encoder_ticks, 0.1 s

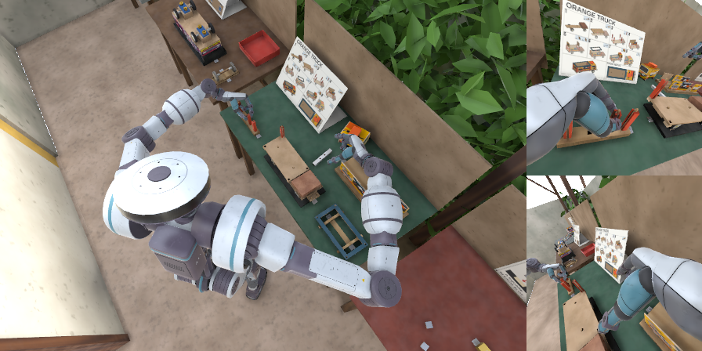R joints -2 68 11 110 107 -45 16, 568 -397 240, 0 76 -64, 100 0 1, 79, tips 21 -10 153, 22 125 154, 8 54 93. L joints 62 36 -57 69 115 -61 -16, 727 87 92, -48 -58 -65, -77 64 0, 1, tips 22 -42 153, 25 -72 154, 9 -54 88. Torso joints 542. Base. Camera -184 -426 1574, 37 20 -91, 30 -95 -9
2024,2817,2177,3300,3264,1538,2231,79,21,-10,153,22,125,154,8,54,93,2755,2452,1396,2835,3359,1359,1870,1,22,-42,153,25,-72,154,9,-54,88,542,0,0,2048

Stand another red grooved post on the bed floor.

2024,2817,2176,3300,3264,1538,2231,80,21,-10,153,22,126,154,9,54,93,2757,2452,1396,2836,3359,1358,1872,0,23,-57,148,27,-58,149,9,-54,84,542,0,0,2048
